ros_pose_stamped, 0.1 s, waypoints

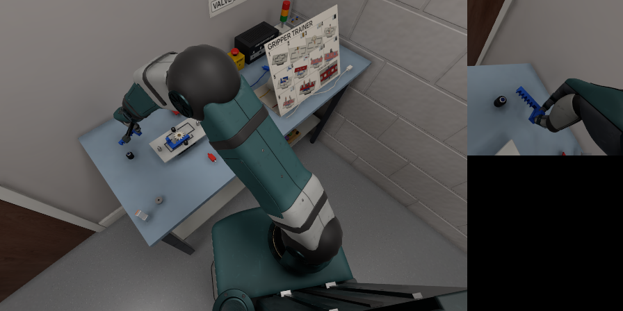R 526 443 107, 13 -4 -99, 62 78 5, 0, tips 16 35 124, 16 56 126, 6 45 63. Base. Camera 5 163 751, 48 -8 -87, -15 -99 0
pose: {position: {x: 0.5263, y: 0.4427, z: 0.1074}, orientation: {x: 0.332, y: 0.941, z: 0.004, w: 0.065}}
gripper: {position: 0.0003}
thumb: {thumb_x: 0.0158, thumb_y: 0.0352, thumb_z: 0.1243}
index: {index_x: 0.0159, index_y: 0.0564, index_z: 0.1260}
middle: {middle_x: 0.0064, middle_y: 0.0446, middle_z: 0.0634}
base: {forward: 0.0000, left: 0.0000, turn_left: 0.000}

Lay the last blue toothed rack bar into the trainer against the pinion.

pose: {position: {x: 0.5281, y: 0.3904, z: 0.1154}, orientation: {x: 0.375, y: 0.926, z: 0.001, w: 0.055}}
thumb: {thumb_x: 0.0177, thumb_y: 0.0514, thumb_z: 0.1189}
index: {index_x: 0.0185, index_y: 0.0408, index_z: 0.1200}
middle: {middle_x: 0.0063, middle_y: 0.0445, middle_z: 0.0640}
